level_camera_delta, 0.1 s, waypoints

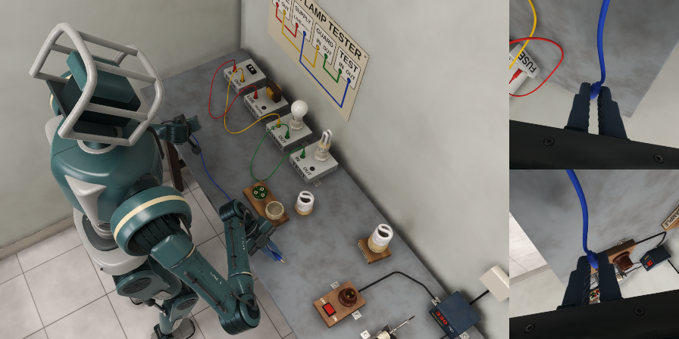R 118 1375 571, 64 70 -32, 67 -30 68, 11. L -185 1375 1064, 5 70 71, -92 31 -24, 11. Base. Camera 1459, 3 84 54, 100 -4 0

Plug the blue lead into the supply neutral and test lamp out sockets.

R504482511519513486489 L509483505503491477489 B500501500
